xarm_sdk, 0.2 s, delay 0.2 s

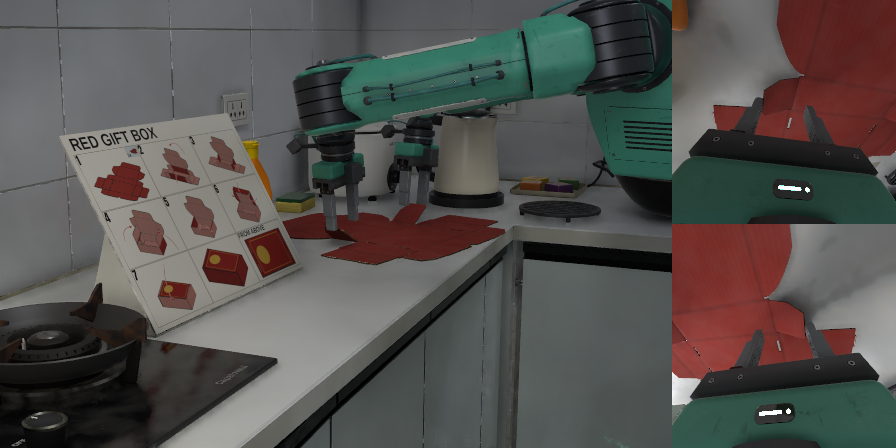R 671 -134 50, -1 13 -99, 7 -99 -13, 61. L 655 124 49, 0 -12 -99, 7 -99 12, 61. Base. Camera -484 1497 400, 63 -75 -20, -77 -64 0
right.set_servo_cartesian([671.2, -133.9, 50.1, -172.4, -0.2, 3.8])
right.set_gripper_position(475)
left.set_servo_cartesian([655.2, 123.5, 48.7, 173.2, 0.4, 4.2])
left.set_gripper_position(474)
base.move(0.0, 0.0, 0.0)

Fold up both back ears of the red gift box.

right.set_servo_cartesian([669.3, -105.1, 80.8, -158.0, -0.4, 4.1])
right.set_gripper_position(461)
left.set_servo_cartesian([657.2, 94.5, 79.5, 158.6, 0.4, 4.2])
left.set_gripper_position(461)
